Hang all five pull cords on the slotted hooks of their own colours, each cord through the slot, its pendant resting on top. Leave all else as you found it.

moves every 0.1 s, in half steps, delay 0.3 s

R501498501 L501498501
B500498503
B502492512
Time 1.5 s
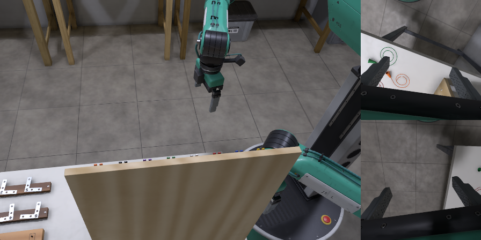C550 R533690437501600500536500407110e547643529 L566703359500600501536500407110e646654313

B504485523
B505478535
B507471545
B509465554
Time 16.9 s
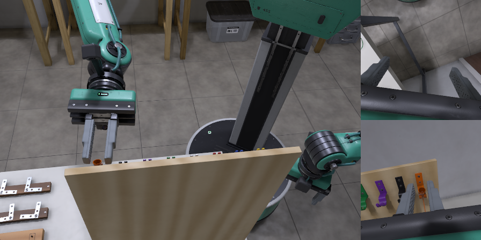C550 R474609323505507400400498495023e442584464 L592702360500600501590500456110e683655381

R499494562503500497500
R499500571508500486500
R502510568513500471504
R505530549523504453500
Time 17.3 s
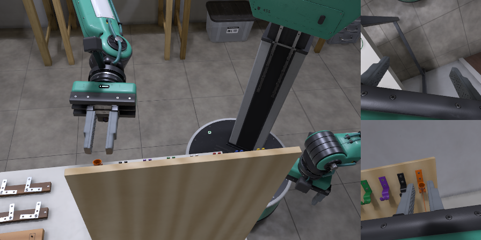C550 R474609329504508400400499495023e441583469 L592703360500600501590500456110e683655381

R506552534533508437518
R511574527538512428500
R516592529541518428500
R519600538542524430500
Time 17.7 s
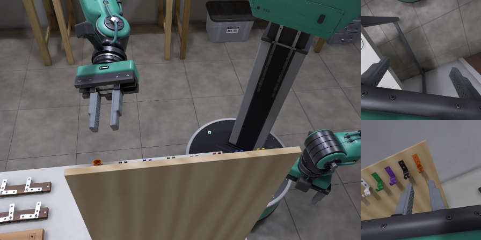C550 R474614342506520402404527500037e438579480 L592702361500600501590500456110e683655381

R522602543544528431500
R525604549544532434500
R527604553545538438500
R527606553545542444500
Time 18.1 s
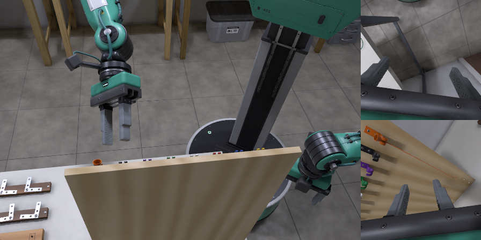C550 R476635349510546412434569529044e439575479 L592702360500600501590500456110e683655381

R527606553545548447500e508512463
R525604552546552452500
R527604553544554457500
R528604555543558461500
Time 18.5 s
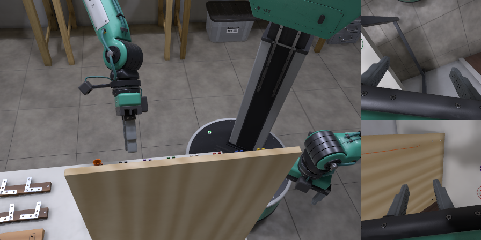C550 R482659361512569428484572567044e440576475 L592702360500600501590500456110e683655381

R528604555544562465500e512546462
R524602548543564472500e516544454
R522600543541566478500e520552453
R519598538539568482500e526560450
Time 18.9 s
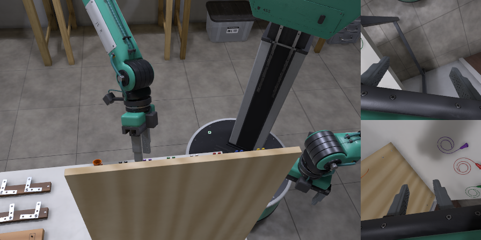C550 R487680371511584448532547582044e441584469 L592702360500600501590500456110e683655381

R516588529539566488500e530552446
R513574524534560494500
R509554517524548498500
R504528510514530500500
